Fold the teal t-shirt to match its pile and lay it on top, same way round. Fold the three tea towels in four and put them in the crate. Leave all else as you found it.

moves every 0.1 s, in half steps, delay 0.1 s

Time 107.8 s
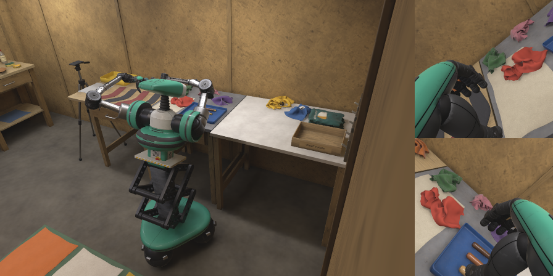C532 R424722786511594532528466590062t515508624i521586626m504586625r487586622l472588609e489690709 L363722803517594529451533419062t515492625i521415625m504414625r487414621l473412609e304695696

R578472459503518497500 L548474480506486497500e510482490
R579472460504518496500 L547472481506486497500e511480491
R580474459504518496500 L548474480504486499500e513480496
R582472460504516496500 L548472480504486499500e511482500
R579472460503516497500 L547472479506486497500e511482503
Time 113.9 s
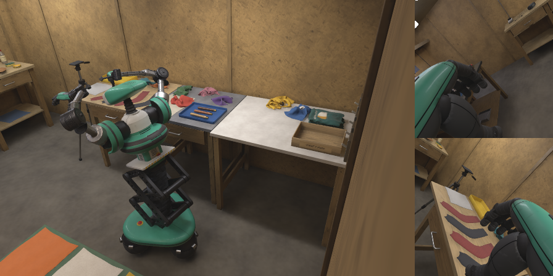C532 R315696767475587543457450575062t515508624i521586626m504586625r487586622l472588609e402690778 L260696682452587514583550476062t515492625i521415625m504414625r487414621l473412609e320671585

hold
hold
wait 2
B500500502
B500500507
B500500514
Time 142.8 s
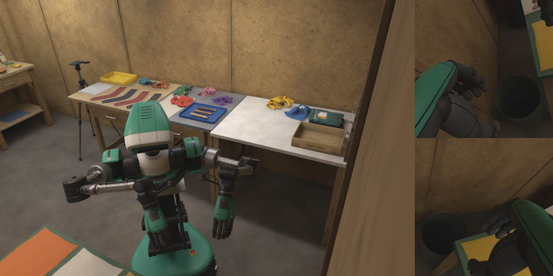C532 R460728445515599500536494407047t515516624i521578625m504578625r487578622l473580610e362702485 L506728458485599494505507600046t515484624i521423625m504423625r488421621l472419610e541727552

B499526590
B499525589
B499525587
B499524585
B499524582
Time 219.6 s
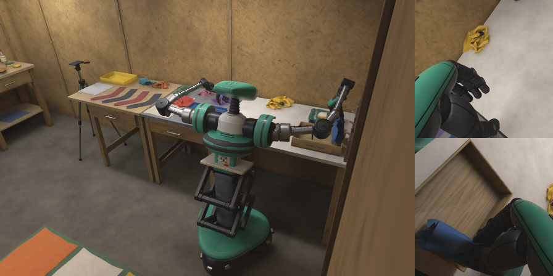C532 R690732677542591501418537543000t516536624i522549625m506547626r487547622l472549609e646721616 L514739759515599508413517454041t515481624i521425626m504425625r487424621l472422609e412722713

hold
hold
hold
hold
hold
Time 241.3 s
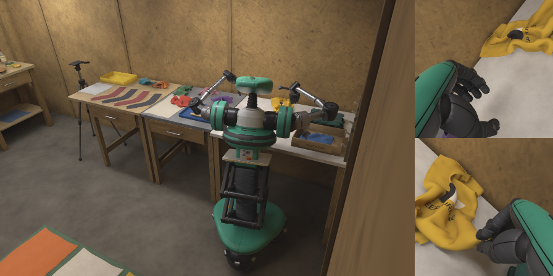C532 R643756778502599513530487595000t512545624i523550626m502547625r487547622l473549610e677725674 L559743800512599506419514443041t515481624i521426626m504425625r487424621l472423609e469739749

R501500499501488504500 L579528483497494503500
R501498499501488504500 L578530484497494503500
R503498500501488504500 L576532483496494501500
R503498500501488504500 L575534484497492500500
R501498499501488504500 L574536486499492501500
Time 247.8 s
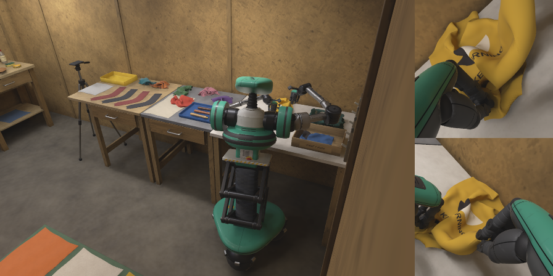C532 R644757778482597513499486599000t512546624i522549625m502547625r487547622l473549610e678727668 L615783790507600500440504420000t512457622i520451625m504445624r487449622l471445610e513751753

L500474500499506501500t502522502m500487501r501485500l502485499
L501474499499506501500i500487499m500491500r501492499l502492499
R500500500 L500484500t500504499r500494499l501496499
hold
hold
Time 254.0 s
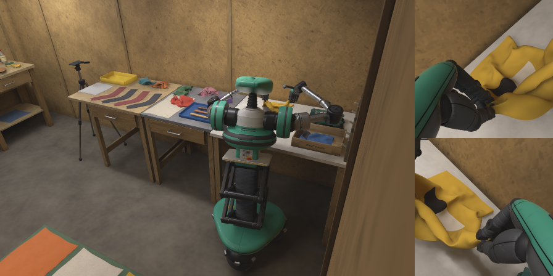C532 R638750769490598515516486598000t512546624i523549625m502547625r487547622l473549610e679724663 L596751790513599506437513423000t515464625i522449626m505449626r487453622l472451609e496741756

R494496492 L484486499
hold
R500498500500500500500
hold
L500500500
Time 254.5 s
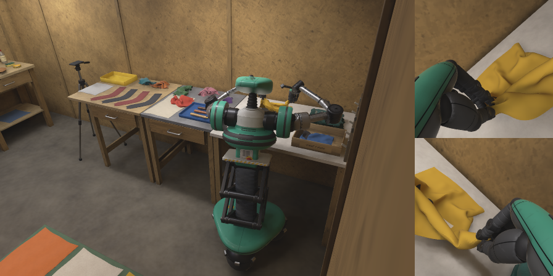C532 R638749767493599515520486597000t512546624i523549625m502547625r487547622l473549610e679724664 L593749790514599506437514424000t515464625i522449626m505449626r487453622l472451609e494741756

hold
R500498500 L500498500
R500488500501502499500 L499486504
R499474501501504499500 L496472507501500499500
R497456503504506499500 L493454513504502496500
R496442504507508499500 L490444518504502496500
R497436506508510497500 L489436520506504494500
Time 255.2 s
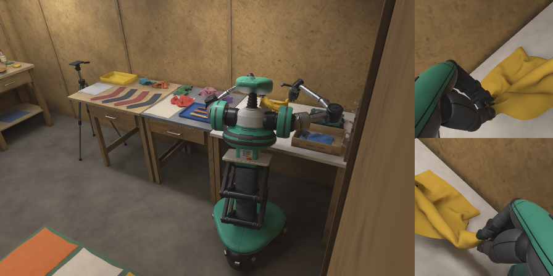C532 R638743768494598518523484596000t512546624i523549625m502547625r487547622l473549610e679722665 L592742792516598508437516424000t515464625i522449626m505449626r487453622l472451609e494738757

R497436506508510497500 L490436518506504494500
R496436504508510497500e496478513 L493436518508504494500
R496436501508510497500e493476516 L494434517508504494500t504466484
R496436501508510494500e494478514 L494434517507504493500
R496436501508508494500e493476516 L494434517507504493500
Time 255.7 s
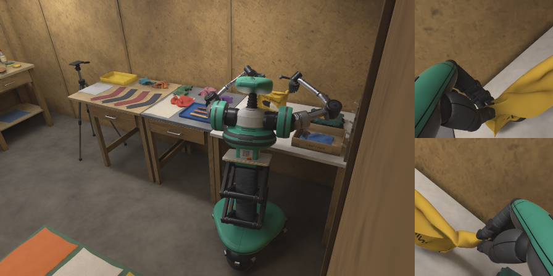C532 R637726769498597526530476592000t512546624i523549625m502547625r487547622l473549610e677717669 L590726797521597513435524428000t515464625i522448626m505449626r487453622l472451609e495731757

R496436501510508496500 L497436517508504491500
R496436501510510496500 L499436516508504491500e503472500
R494436500511510494500 L500436514508504491500
R494434500511510494500 L500434514510504490500
R496436499511508491500 L500436514510506490500
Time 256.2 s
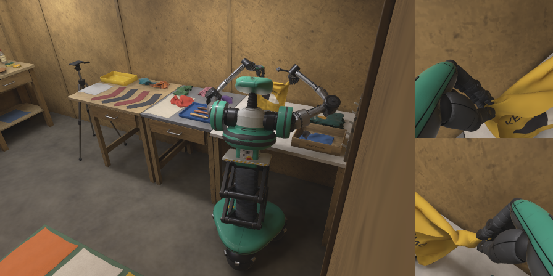C532 R636710770505594534536466587000t512546624i523549625m502547625r487547622l473549610e674711674 L590710802528594519434533432000t515464625i522448626m505449626r487453622l472451609e497725757

R496434499511508491500 L500434514511506491500
R494436497513510493500 L500436514511506489500
R494436497513510493500 L500434514511506489500
R494436497514510491500e486470509 L500436514511506489500
R493436496516508490500e484468507 L503434514513506487500
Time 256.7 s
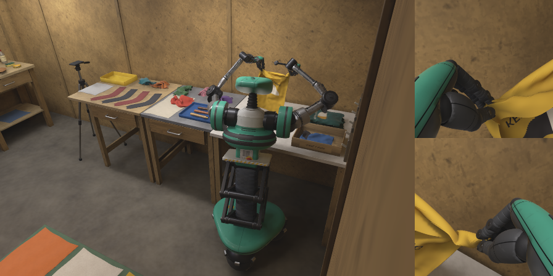C532 R635693770514589543541455580000t512546624i523549625m502547625r487547622l473549610e671704677 L591693806537589525434545439000t516463625i522448626m505449627r487453622l472451609e499719757

R493436496516508490500e484470507 L503436514513508487500
R493436496516508490500 L503436511513508487500
R496448496513508493500 L503448508511506489500
R497462497510506496500 L501462507508504491500
R499480499506504497500 L501478504506502494500
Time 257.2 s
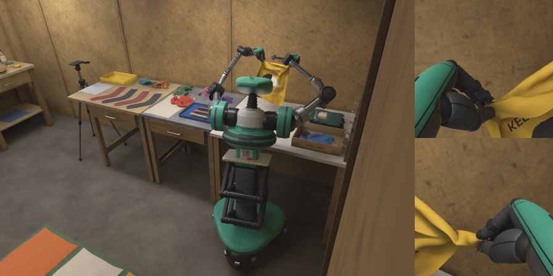C532 R634678769524582552542443570000t512546624i523549625m502547625r487547622l473549610e668698679 L592678809548582532436557448000t516463625i522448626m505449627r487453622l472451609e502715756

R499492499
hold
hold
hold
hold
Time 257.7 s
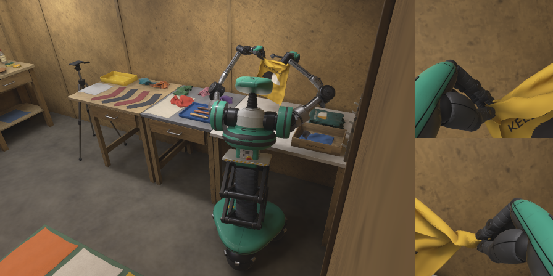C532 R634677769525581553542441569000t512546624i523549625m502547625r487547622l473549610e667698679 L592676809549581533437559450000t516463625i522448626m505449627r487453622l472451609e502715756

hold
hold
hold
hold
hold
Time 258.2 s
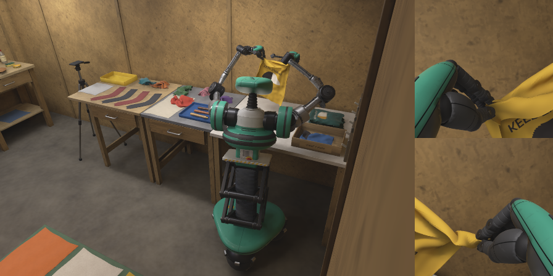C532 R634677769525581553542441569000t512546624i523549625m502547625r487547622l473549610e667698679 L592676809549581533437559450000t516463625i522448626m505449627r487453622l472451609e502715756

hold
hold
hold
hold
hold
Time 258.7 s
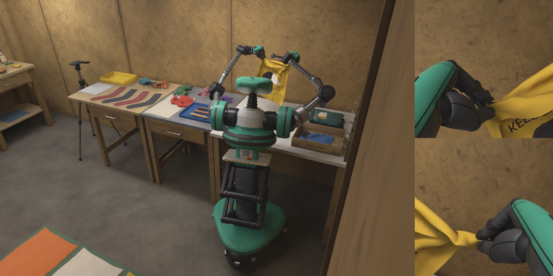C532 R634677769525581553542441569000t512546624i523549625m502547625r487547622l473549610e667698679 L592676809549581533437559450000t516463625i522448626m505449627r487453622l472451609e502715756

hold
hold
hold
hold
hold
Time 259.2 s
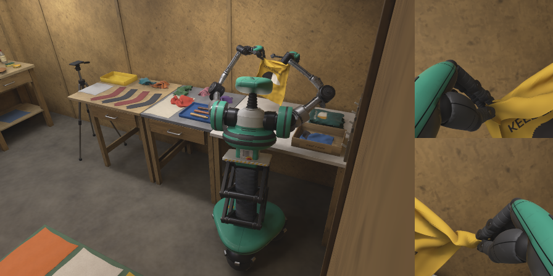C532 R634677769525581553542441569000t512546624i523549625m502547625r487547622l473549610e667698679 L592676809549581533437559450000t516463625i522448626m505449627r487453622l472451609e502715756

hold
hold
hold
hold
hold
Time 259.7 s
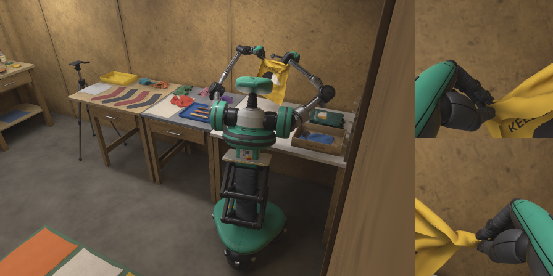C532 R634677769525581553542441569000t512546624i523549625m502547625r487547622l473549610e667698679 L592676809549581533437559450000t516463625i522448626m505449627r487453622l472451609e502715756

hold
hold
hold
hold
hold
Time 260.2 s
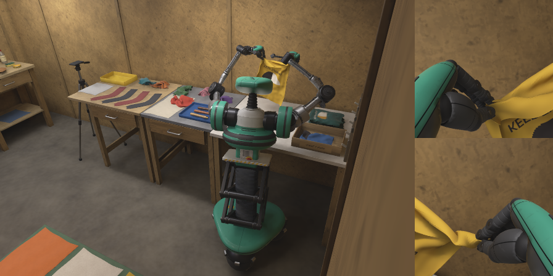C532 R634677769525581553542441569000t512546624i523549625m502547625r487547622l473549610e667698679 L592676809549581533437559450000t516463625i522448626m505449627r487453622l472451609e502715756

hold
hold
hold
hold
hold
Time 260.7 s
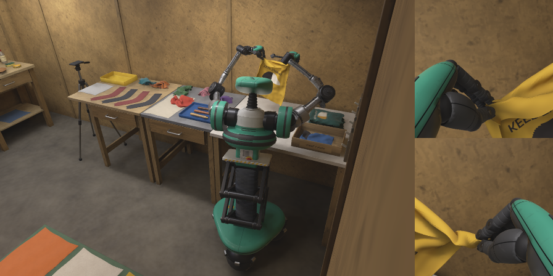C532 R634677769525581553542441569000t512546624i523549625m502547625r487547622l473549610e667698679 L592676809549581533437559450000t516463625i522448626m505449627r487453622l472451609e502715756

R500500503 L499500501 B499501499
R501500504500498500500 L500500503 B498502498
R501498507 L500498506500498500500 B497503497
R503496508 L500496506 B496504496
R504498513500498500500 L501498510500498500500 B495506495
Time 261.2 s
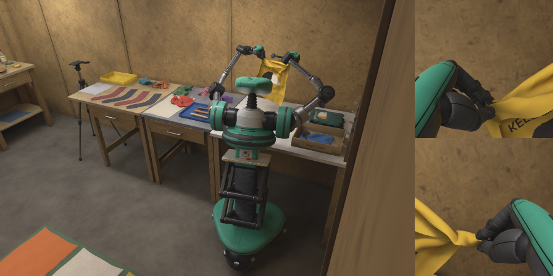C532 R634677769525581553542441569000t512546624i523549625m502547625r487547622l473549610e666698678 L592676809549581532437559449000t516463625i522448626m505449627r487453622l472451609e502714756

R504500516 L500500511500498500500 B494507493
R504500518500496500500 L500498514500496500500 B493508492
R506500520503496500500 L501498516 B491509492
R510498521503496500500 L501498516500496500500 B490510491
R507498524500496500500 L500498517501496499500 B490510490
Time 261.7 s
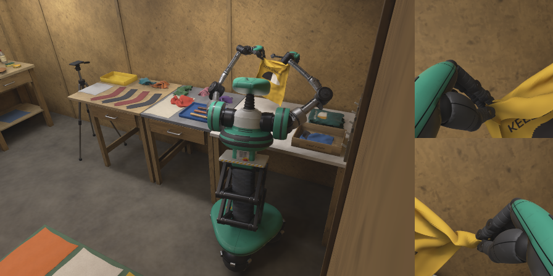C532 R634677770525581554542441569000t512546624i523549625m502547625r487547622l473549610e662699674 L592676810549581532437558449000t516463625i522448626m505449627r487453622l472451609e502713754

R507498527500496500500 L501498518501494499500 B490511489
R509500528500496500500 L503500523500494500500 B489512488
R511500528501494499500 L503500523 B488513488
R509498528e497500506 L500498520501496501500 B488513488
R509498528501496501500 L500498520503494500500 B488513488
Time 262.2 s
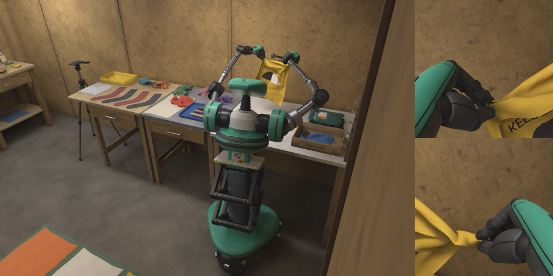C532 R634677770525581554542441569000t512546624i523549625m502547625r487547622l473549610e654700669 L592676810549581532436558449000t516463625i522448626m505449627r487453622l472451609e501711752

R509498528501494501500 L501498521501494499500 B488512487
R510500530 L504500524500494500500 B488513488
R511500528500496500500 L506498523500494500500 B488513488
R509498528500496500500 L501498521 B489513488
R506498528501494499500 L499498521500496500500 B489511488
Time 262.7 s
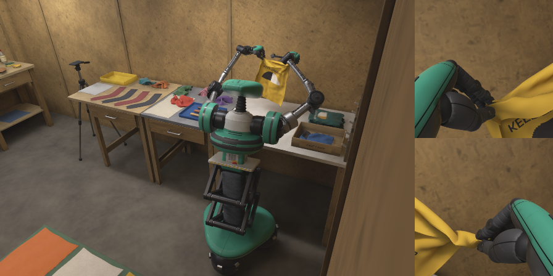C532 R634677770525581553542442569000t512546623i523549625m502547625r487547622l473549610e645700664 L592676810549581532437559449000t516463625i522448626m505449627r487453622l472451609e501709749

R510498527 L501498518500496500500 B489511489
R510500524501496501500 L504500518500494500500 B490511490
R509500520501496501500 L503498514 B491510491
R507500521500496500500 L500500517501496499500 B492509491
R507500518 L501500516 B492508492
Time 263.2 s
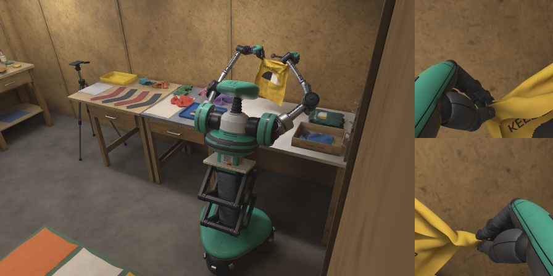C532 R634677770524581553542442569000t512546624i523549625m502547625r487547622l473549610e638700661 L591676810549581532437559449000t516463625i522448626m505449627r487453622l472451609e500707746

R506498514501498499500 L503498511501496501500 B493507493
R504498513 L500498508 B494505495
R504498510503498500500 L501498504 B496505496
R504500507501498501500 L503500506 B497504497
L500500506 B498502498
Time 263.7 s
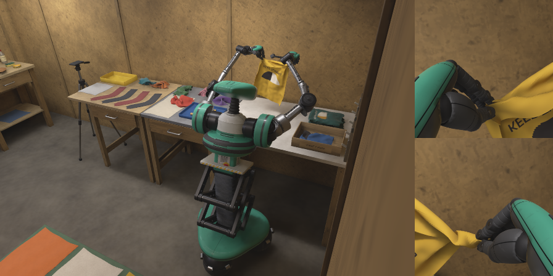C532 R634677770525580554542441569000t512546624i522549625m502547625r487547622l473549610e634701659 L591676810549581533436559450000t516463625i522448626m505449627r487453622l472451609e500706744

R500500503
hold
hold
hold
hold
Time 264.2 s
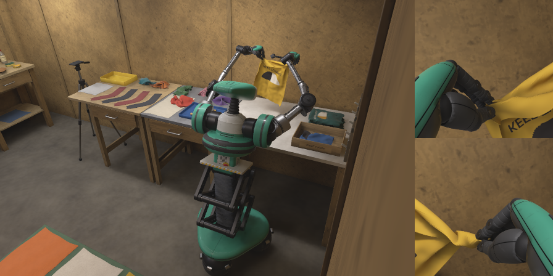C532 R634677770524580554542441569000t512546623i522549625m502547625r487547622l473549610e634701659 L591676810549581533436559450000t516463625i522448626m505449627r487453622l472451609e500706744

hold
hold
hold
hold
hold
hold
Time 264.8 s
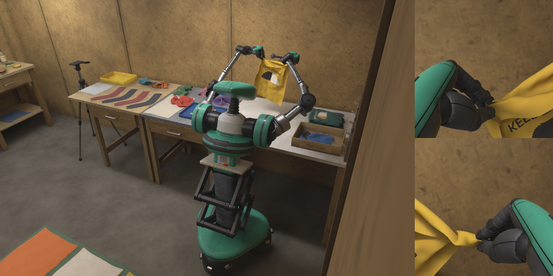C532 R634677770524580554542441569000t512546623i522549625m502547625r487547622l473549610e634701659 L591676810549581533436559450000t516463625i522448626m505449627r487453622l472451609e500706744

hold
R503506497500502500500 L504510499
R504514496 L508522497500502500500
R508524494500504500500 L517536497
R513530493500506500500 L520544497499504499500
R516534490500508500500 L524552496
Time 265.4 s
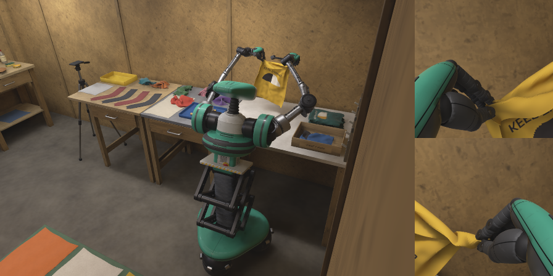C532 R635680769526580554544441568000t512546623i523549625m502547625r487547622l473549610e635703658 L593682809549581532436558450000t516463625i522448626m505449627r487453622l472451609e500711746

R514534491500508500500 L523552497499504499500
R514534491500508500500 L523552497500504500500
R513534490499506501500 L523552497500504500500
R513534490497506500500 L523552497499504499500
R513532490499506499500 L523550497499504499500
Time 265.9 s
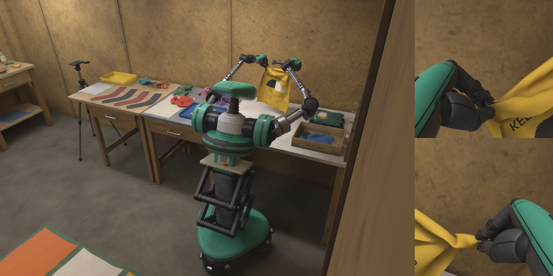C532 R639689767529581552548441565000t512546623i523549625m502547625r487547622l473549610e638707655 L599695809550581530435558452000t516463625i522448626m505449627r487453622l472451609e500720747

R510526493500506500500 L518542496
R508520494 L513530496501502499500
R503510497500502500500 L506514497
L500504500500502500500
R499498499
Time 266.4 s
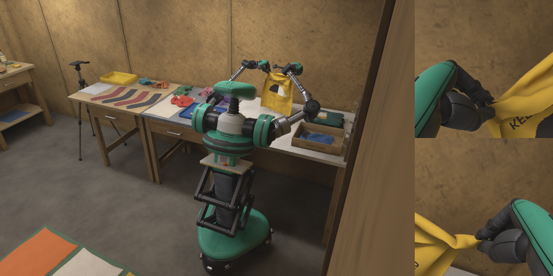C532 R641695766531581551550441564000t512546623i523549625m502547625r487547622l473549610e640709653 L603703808552580529434559453000t516463625i522448626m505449627r487453622l472451609e500724748

hold
hold
hold
hold
hold
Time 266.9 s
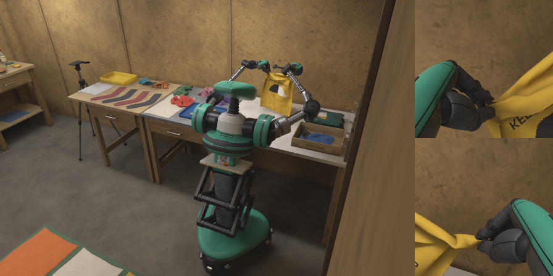C532 R641695766531581550550441564000t512546623i523549625m502547625r487547622l473549610e640709653 L603703808552581528434559453000t516463625i522448626m505449627r487453622l472451609e500724748

hold
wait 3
R494510494499502501500e501498496 L494510494499500501500
R489522489496502504500e504498493 L489522489496500504500
R479534482492500506500e506502489 L479536482494498509500
R473542476490500507500 L473542476493498510500
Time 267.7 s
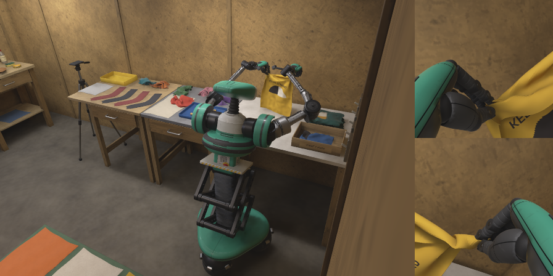C532 R639699763529583548552444565000t512546623i523549625m502547625r487547622l473549610e640709652 L601707806549583527433556452000t516463625i522448626m505449627r487453622l472451609e498727749

R467546473489500509500 L469548475493500510500e460526511
R467548473489500509500 L469546472492502511500
R466546472489500509500 L467546470492502511500
R467548470489500509500 L466548469492500511500
R467544470489500509500 L466546472492500511500
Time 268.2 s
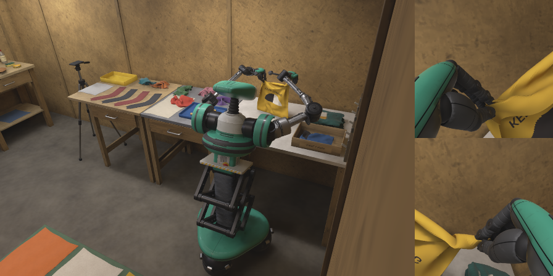C532 R631711756523588540555454569000t512547623i523549625m502548625r487547622l473549610e642712648 L593720799542588521428546448000t516463625i522448626m505449627r487453622l472451609e488734751

R465546470489500509500 L466544472492500511500
R465544470489500509500 L467544470492500511500
R465544470492500509500 L466544469493500510500
R465544470492500509500 L467544470493502510500
R466546469490500507500e503506492 L466544472493502510500
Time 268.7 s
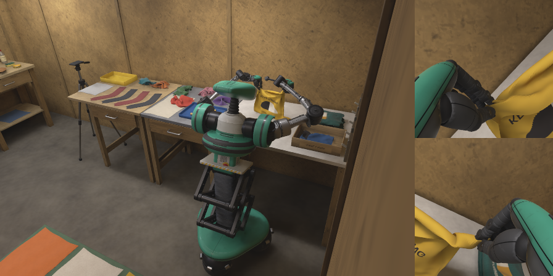C532 R621723748517593533558464573000t512547623i523549625m502548625r487547622l473549610e643715646 L584732791534593516425537446000t516463625i522448626m505449627r487453622l472451609e479740751

R466544469490500507500e501502493 L467542470493500510500
R465544470490500507500e503502492 L467542470493500510500
R463544469490500507500e503506494 L467542470493500510500
R463542469490500507500 L466540472493500510500e465510496
R463544469490500507500 L467542470493502510500e466508494
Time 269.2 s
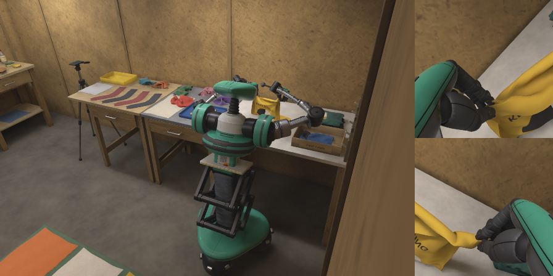C532 R612735740511596525560473575000t512547623i523549625m502548625r487547622l473549610e644717644 L575743784526596511422528444000t516463625i522448626m505449626r487453622l472451609e471745750

R465542470490500507500 L467540470493502510500
R465544468490500507500 L467540470492500511500
R465544468489500509500 L469538472492500511500
R463542469487500510500 L470536473490500513500
R463540469487500510500 L467534473492500514500
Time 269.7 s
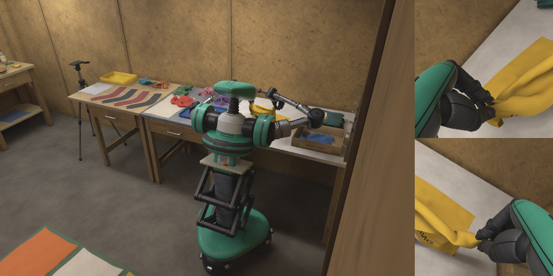C532 R603746732504598517562484577000t512547623i523549625m502548625r487547622l473549610e644719644 L567753776517598504420516442000t516463625i522448626m505449626r487453622l472451609e463748748

R463540469486500511500 L469532472490500516500
R462540468484500513500 L469532472489500517500
R462540468484500513500 L470532473487500516500
R463538469483500511500 L470532473487500516500
R462538468482500513500 L470530473487500518500
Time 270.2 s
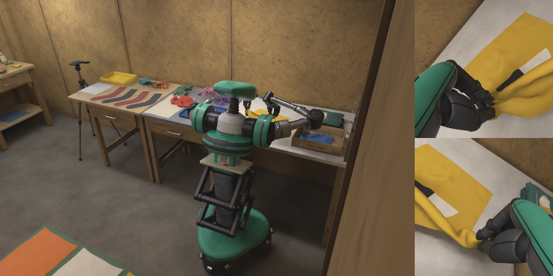C532 R593757723495600504563500578000t512547623i523549625m502548625r487547622l473549610e644722646 L559762769505600494419500441000t516464625i522448626m505449626r487453622l472451609e459749747

R462540468483500514500 L470530473487500518500
R463540469484500513500 L472532475489502517500
R463542469486500511500 L473532476490502516500
R465542470487500510500e497508508 L474532477492500514500
R465546470487500510500 L474532477490500513500
